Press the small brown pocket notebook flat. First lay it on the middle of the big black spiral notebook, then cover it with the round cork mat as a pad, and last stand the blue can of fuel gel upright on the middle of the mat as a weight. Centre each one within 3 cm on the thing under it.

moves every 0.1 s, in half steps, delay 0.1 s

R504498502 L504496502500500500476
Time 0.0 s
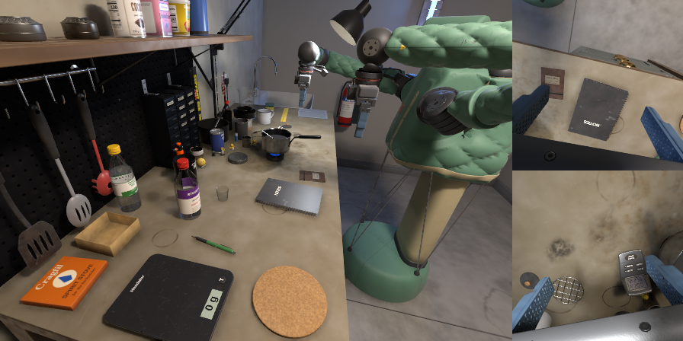C530 R551576540500600500475500403110e596535658 L570564421500600500475500403110e676506351

L502502506
L499512512
L495528526500498500500
L492546540
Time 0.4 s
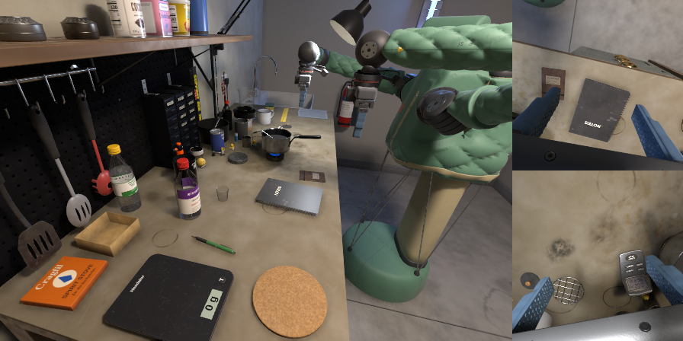C530 R552576540500600500475500403110e596535658 L569567423500600500475500403086e673506351

L488564553500496500500
L485576561500496502500
L485578563500496502500
L485578563500496500500
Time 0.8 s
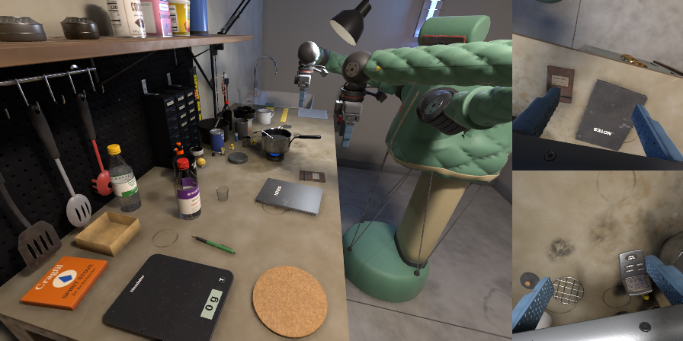C530 R551576540500600500475500403110e596535658 L565583435500600500478500403086e658511350

L487570557500496500500e408546500
L490566554502496500500e414552500
L490558548502496502500e424538509
R502496500 L490556546500496502500e429494525
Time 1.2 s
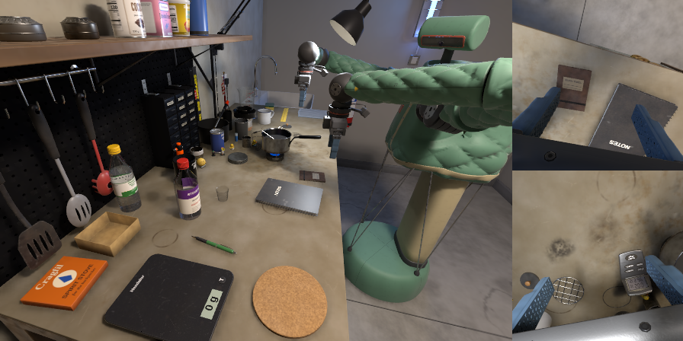C530 R551576540500600500475500403110e596535658 L562597445500600500481500402086e643518351

L490558546e430450545
L488562545500498500500e424450551
L486568539e424478541
L485572527502498500500e429500531
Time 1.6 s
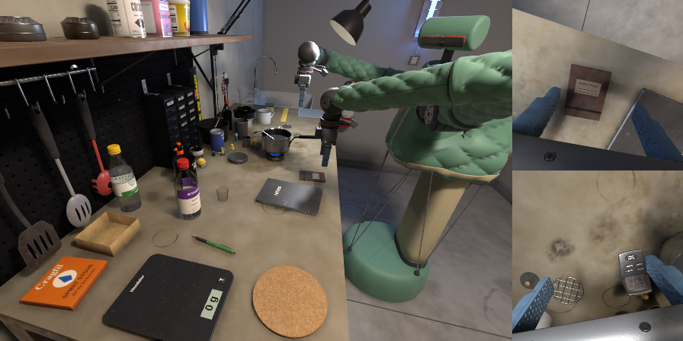C530 R551576541500600500475500403110e596535658 L559610454501600499482499402086e629510359

L487556513
L494536506
L500516502
L502502502500500502500
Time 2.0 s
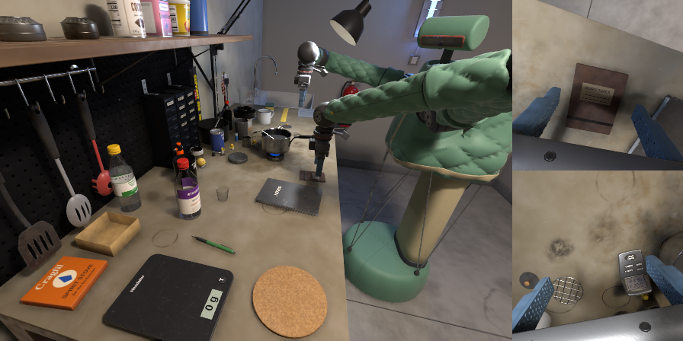C530 R551576540500600500475500403110e596535657 L557620456501600500483500401086e623511362

hold
hold
R502498502
hold
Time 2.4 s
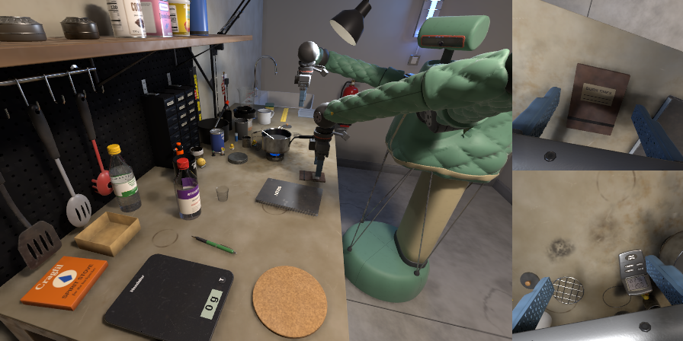C530 R551576540500600500475500403110e596535658 L557620456500600500483500401086e623511362

hold
L504492500
hold
L504494500
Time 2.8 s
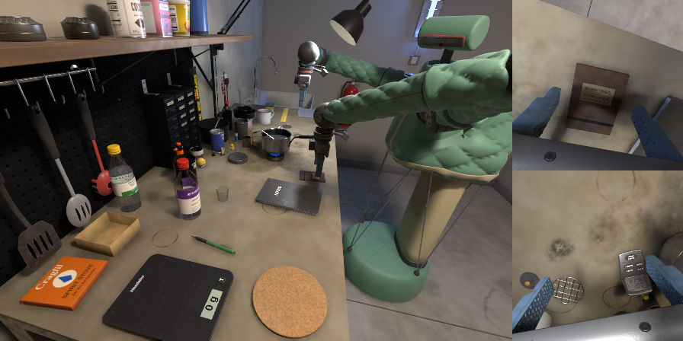C530 R551576540500600500475500403110e596535658 L557619456500600500483500401086e623511362

hold
hold
L496502502
L492510504
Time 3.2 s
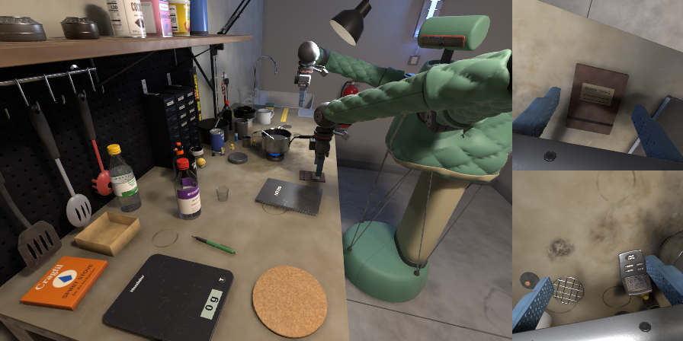C530 R551576540500600500475500403110e596535658 L557620456500600500483500401086e623511362

L486522503
L486532503
L490530504
L498522502
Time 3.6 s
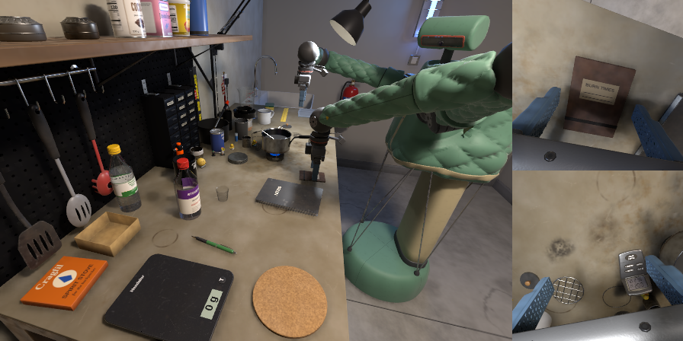C530 R551576540500600500475500403110e596535658 L554626457500600500483500401086e618512364

L502508500
L504502500
hold
L502496502500500500478
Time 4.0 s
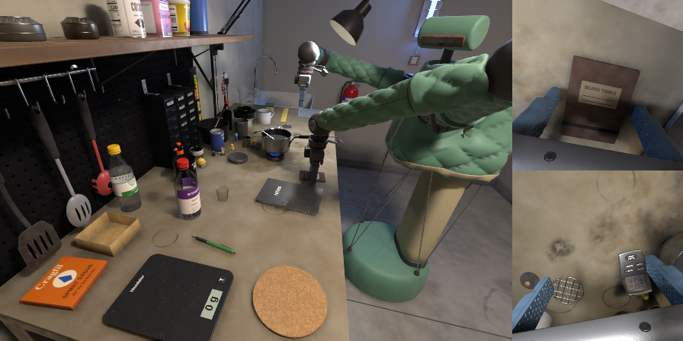C530 R551576540500600500475500403110e596535658 L554627456500600500483500401086e617512365

L502496502
hold
hold
L504494500
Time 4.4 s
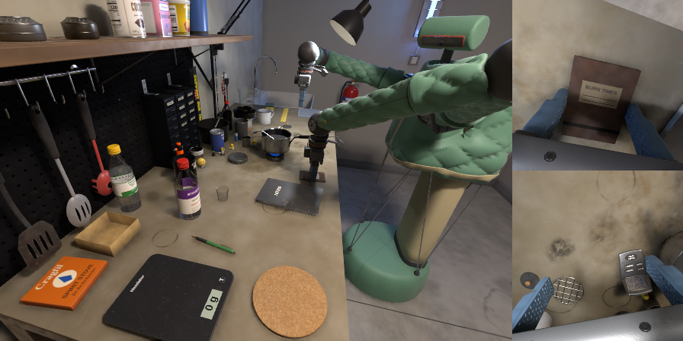C530 R551576540500600500475500403110e596535658 L553627457500600500483500401069e617512365

L504488500
L502478500
L502462500
L502450500
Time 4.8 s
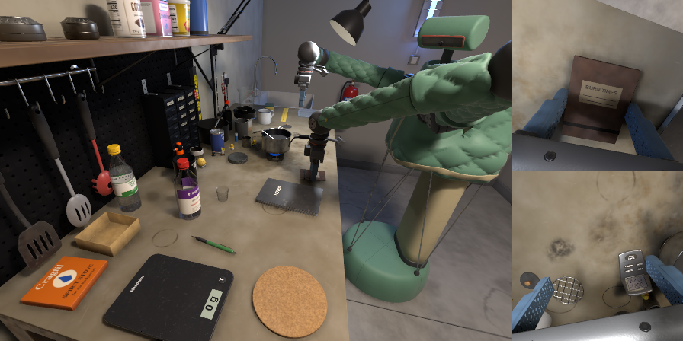C530 R551576540500600500475500403110e596535658 L553624456500600500483500401069e619511364

L504456502
L504468502
L504484500
L502492500
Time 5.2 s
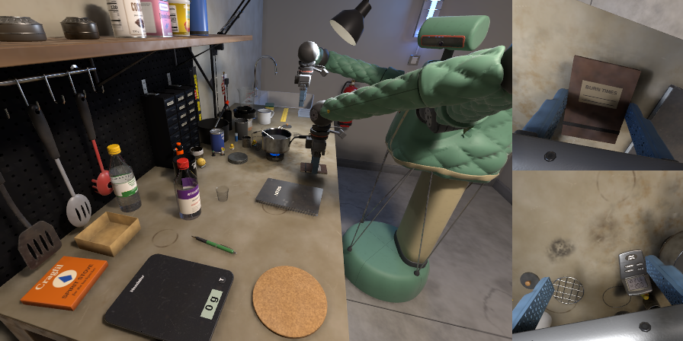C530 R551576540500600500475500403110e596535658 L554617457500600500483500401069e621510363

hold
hold
hold
hold
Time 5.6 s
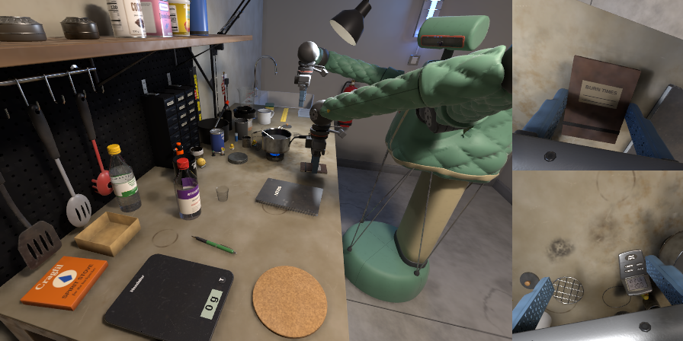C530 R551576540500600500475500403110e596535658 L554617456500600500483500401069e622510363

L502494502
L502494504
L504496502
hold
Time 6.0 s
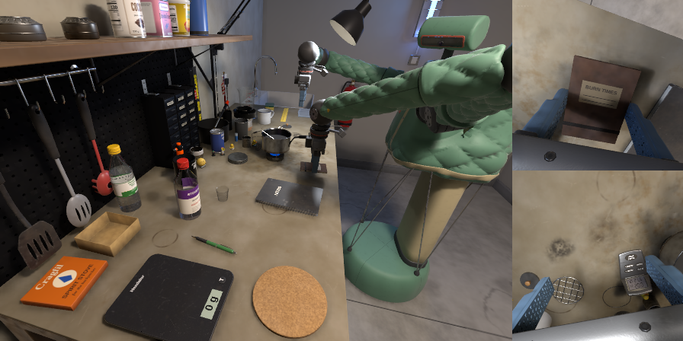C530 R551576540500600500475500403110e596535658 L553617457500600500483500401069e621510364

hold
hold
L494496492
L483496477500504500500
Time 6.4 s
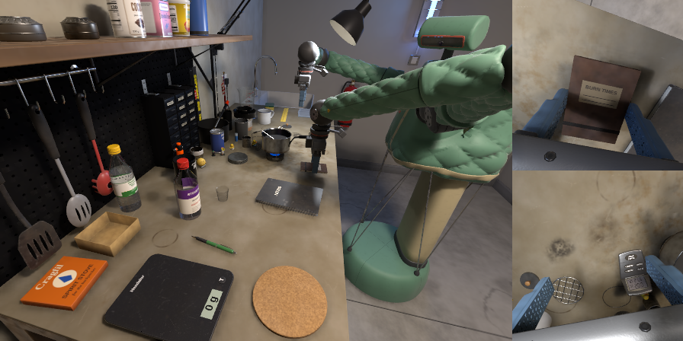C530 R551576540500600500475500403110e596535658 L553617456500600500483500401069e622510363

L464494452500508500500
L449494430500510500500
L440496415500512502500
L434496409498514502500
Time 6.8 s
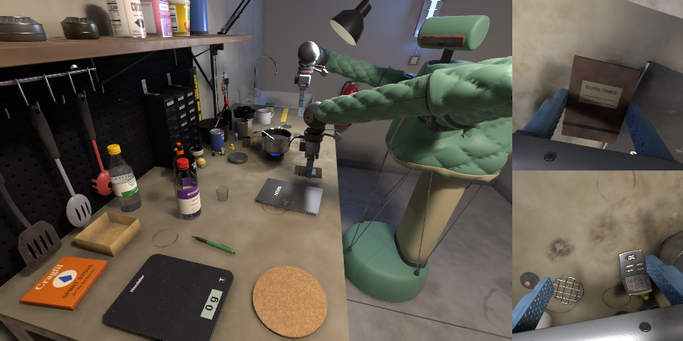C530 R551576540500600500475500403110e596535657 L543617444500600501476501403069e626517358

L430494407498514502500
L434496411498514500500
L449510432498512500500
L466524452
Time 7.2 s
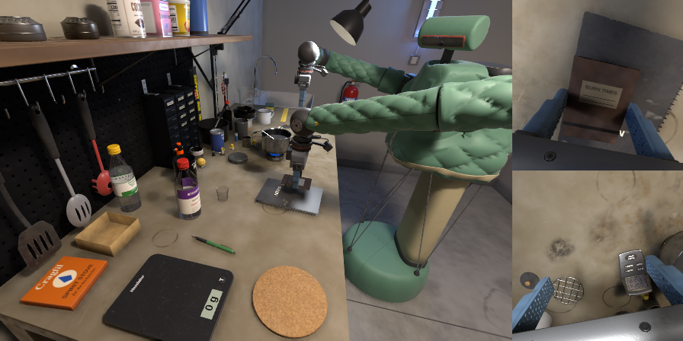C530 R551576540500600500475500403110e596535658 L530618426501600500467501406064e627523355

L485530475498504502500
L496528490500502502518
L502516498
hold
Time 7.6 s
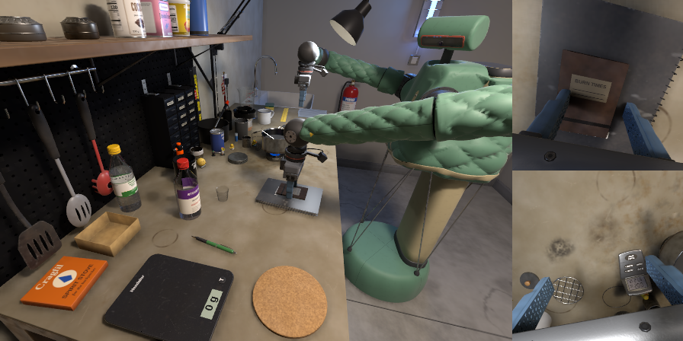C530 R551576540500600500475500403110e596535658 L527623423500600501465501406072e626526354

hold
hold
hold
hold
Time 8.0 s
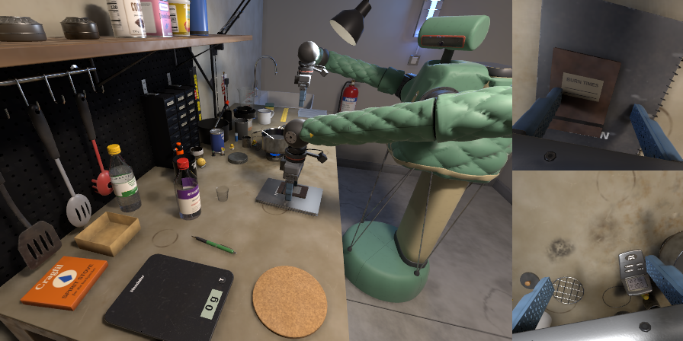C530 R551576540500600500475500403110e596535658 L527623423500600501465501406082e626526354

L504488500
L506478504
L513474521
L520482535
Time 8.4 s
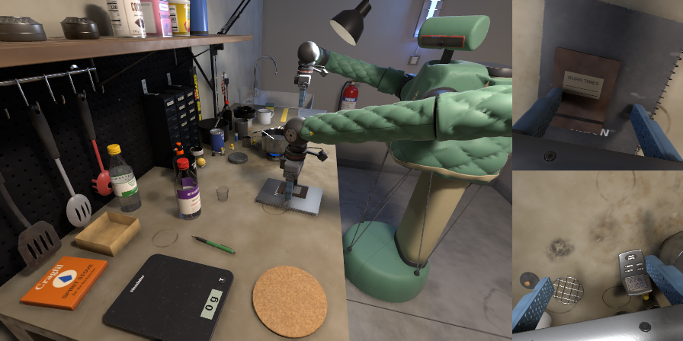C530 R551576540500600500475500403110e596535658 L527621423500600501465501406082e627526354

L517498529
L509512512
L504516502
L502514498
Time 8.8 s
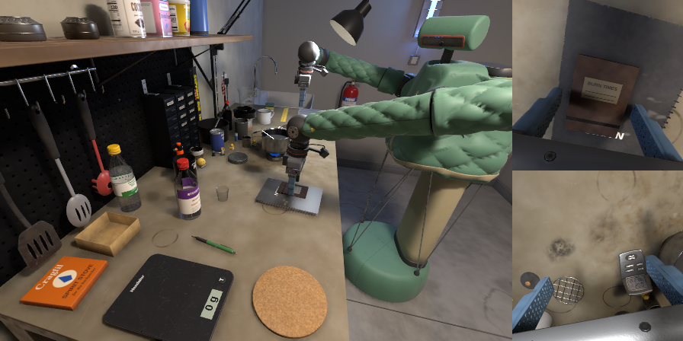C530 R551576540500600500475500403110e596535658 L530623428500600500465500406082e625524355

L500506490
L497498482
L495494476
L493496474
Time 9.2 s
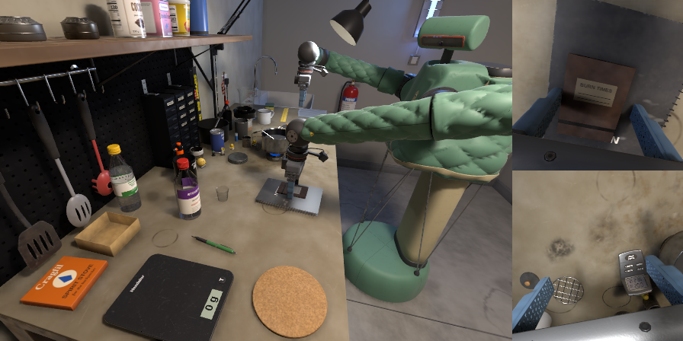C530 R551576540500600500475500403110e596535658 L529624425500600500465500406082e626526354

L495496476
L497496482
L500496490
hold
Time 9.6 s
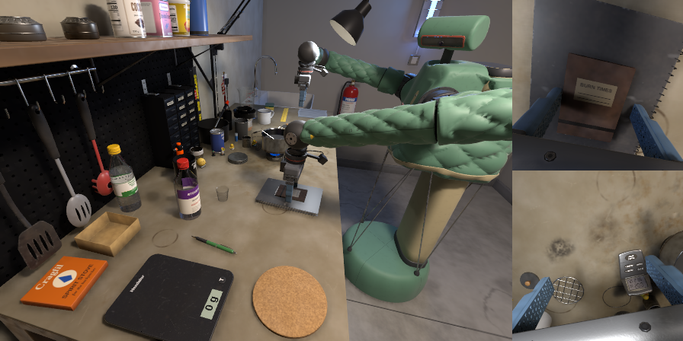C530 R551576540500600500475500403110e596535658 L527624421500600500465500406082e627528353

hold
hold
L504484500
L502470498e492482510
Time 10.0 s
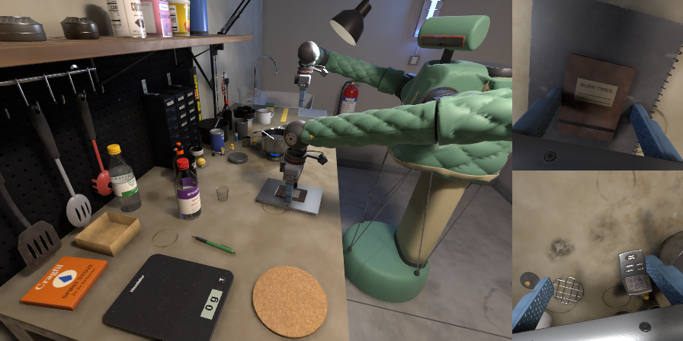C530 R551576540500600500475500403110e596535658 L527623421500600500465500406082e627527353

L497450482500498504500
L492442462500494506478
L481458431502490510500
L472480409501488514500e531530479
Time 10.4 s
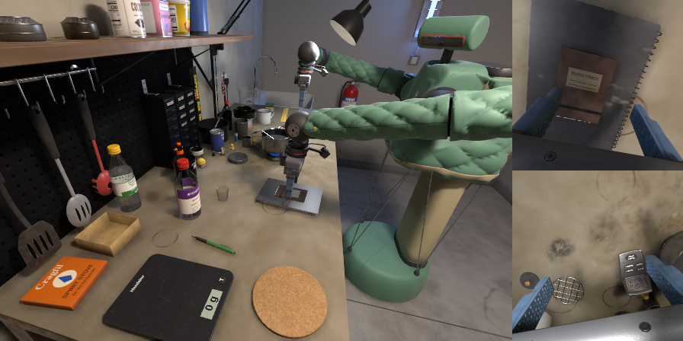C530 R551576540500600500475500403110e596535658 L525614413496600501469499405061e634528351

R502498500 L469496394501486518500e533524481
L469496392501486518500e531508487
L469496392501484518500e524504491
L469496396501486518500e518506493
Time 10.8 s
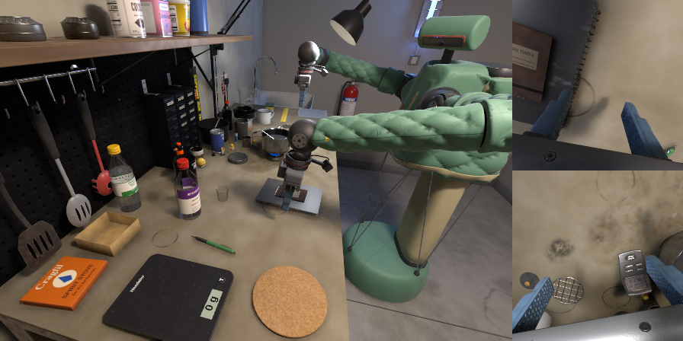C530 R551576540500600500475500403110e596535658 L518614394485599502477498403060e641529348

L469496396501486518500e510510494
L467496392501486518500e506514494
L467496390501484518500
L467496394501486518500
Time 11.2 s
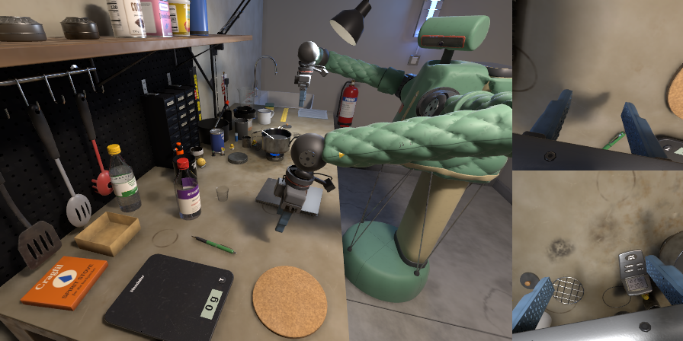C530 R551576540500600500475500403110e596535658 L510614369472596501489498401060e647527347

L467496396501486518500
L469496398501486518500
L469496396501484518500
L469494394501484518500e484540493
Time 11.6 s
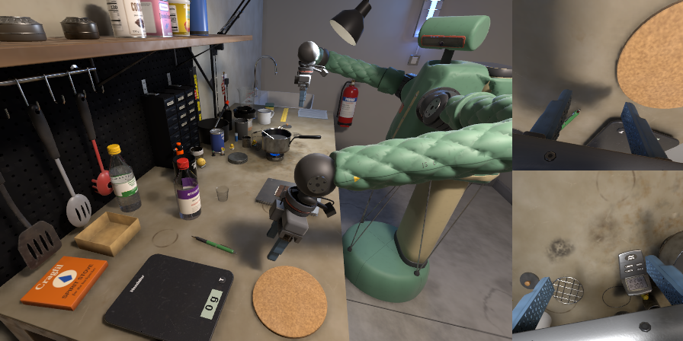C530 R551576540500600500475500403110e596535658 L503614347460592499500499400060e649530345

L470494403501488516500
L476496415499488514500
L483496439499492512500
L490494461500494508500
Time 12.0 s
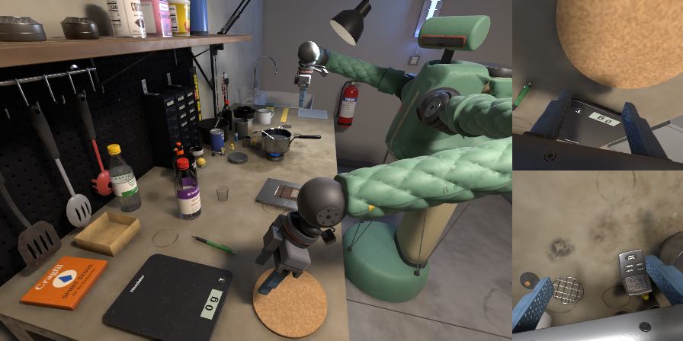C530 R551576540500600500475500403110e596535658 L497615330452587496508500400060e648535345

L497494484
hold
hold
hold
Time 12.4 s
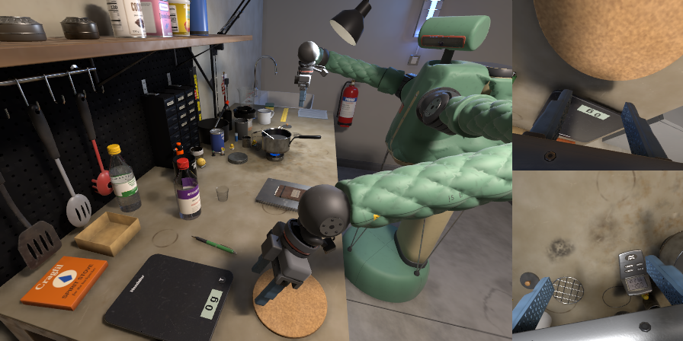C530 R551576540500600500475500403110e596535658 L496614327451587496509500400060e647536344

hold
L496504502
L486512501
L476528501
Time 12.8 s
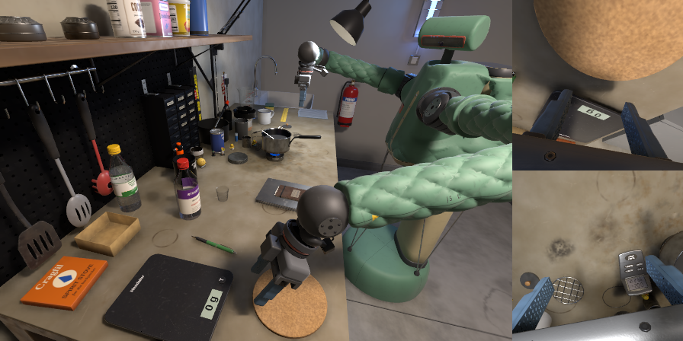C530 R551576540500600500475500403110e596535658 L495616327451587496509500400060e646539344

L474536499
L490542502
L514536503
L542514506
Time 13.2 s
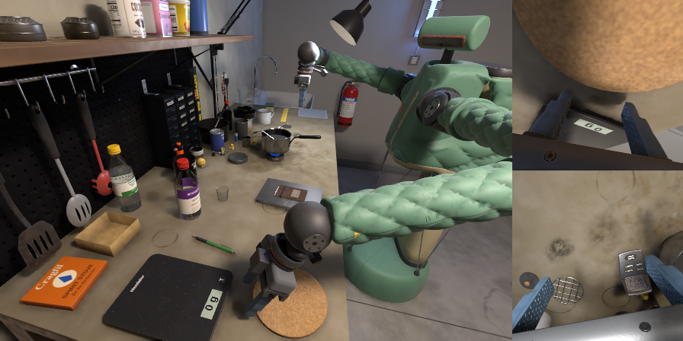C530 R551576540500600500475500403110e596535658 L492625327451587496509500400060e643545344

L560498509
L570494509
L570498509
L568500507
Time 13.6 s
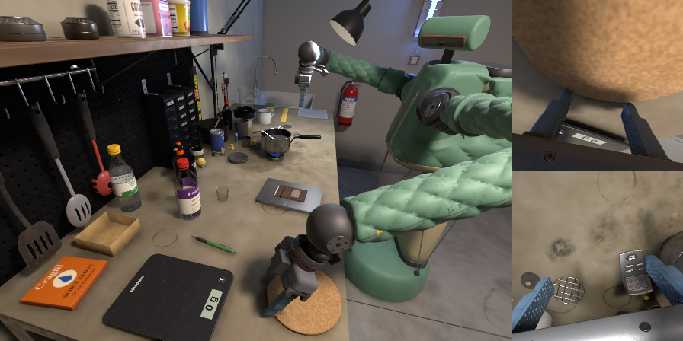C530 R552576541500600500474500403110e596535658 L505625329450586495509500400060e650530345

L566498505
L554498504
R504496502 L538492506
L520482505502500502500e500494502
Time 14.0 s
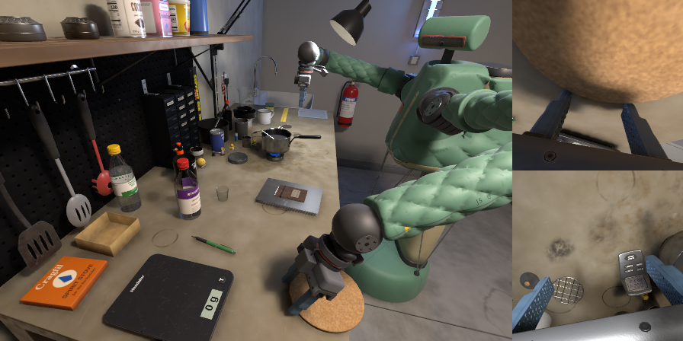C530 R551576540500600500475500403110e596535658 L515626329450587495509500400060e657522346

L508468502504498504485e500498500
L510454504510492508500e514498499
L522446509517486513500
L538458512523482519500
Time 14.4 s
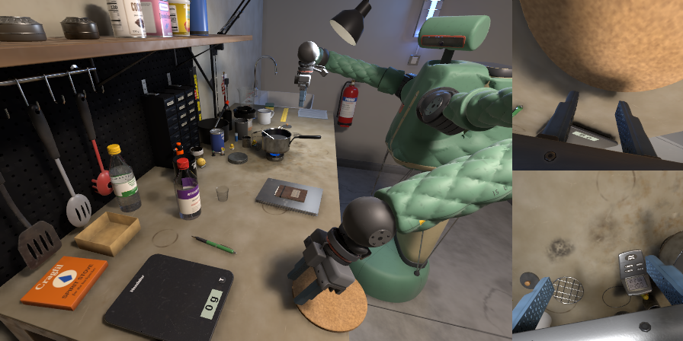C530 R551576540500600500475500403110e596536658 L518618330446584498514507401045e662517347

L545474512525480523500
L547488512527480523500
L547490512527480523500
L547490512527482523500
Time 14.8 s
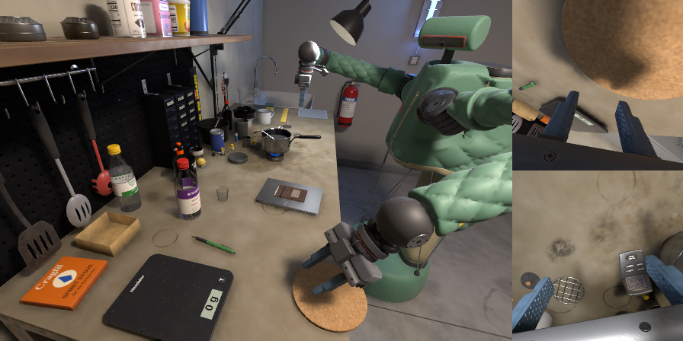C530 R552576540500600500474500403110e596536658 L527615332433574504525528408045e677517346

L547488512527480523500
L547488512527480523500
L550488510527480523500
L550488510527480523500
